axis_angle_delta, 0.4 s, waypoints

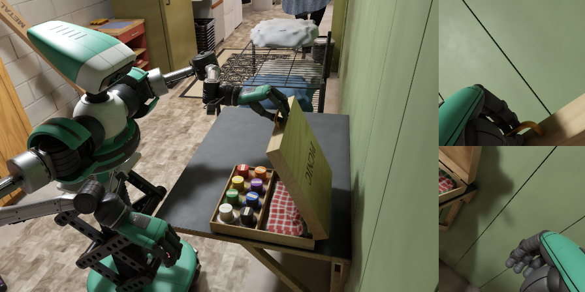R 426 -373 201, 14 2 -99, 99 10 14, 35, tips 15 22 124, 21 71 125, 4 72 125, -13 72 122, -27 73 109. L 645 24 369, 72 -1 -69, -69 1 -72, 2, tips 15 -39 124, 21 -56 126, 4 -56 125, -12 -56 122, -28 -58 110. Base. Camera 751 -826 837, -28 79 -55, 96 28 -8

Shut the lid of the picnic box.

right position: 0.1 0.0 0.0; thumb: 0.0 0.0 0.0; index: 0.0 0.0 0.0; ring: 0.0 -0.1 0.0; little: 0.0 0.0 0.0
left position: -4.2 0.0 -2.3; rotation: 0.22 0.97 -0.02 1.9; gripper: 0.7; thumb: 0.0 0.4 0.1; index: 0.0 0.1 0.0; middle: 0.0 0.0 0.0; ring: 0.0 0.0 0.0; little: 0.0 0.0 0.0
base: 0.0 0.0 0.0
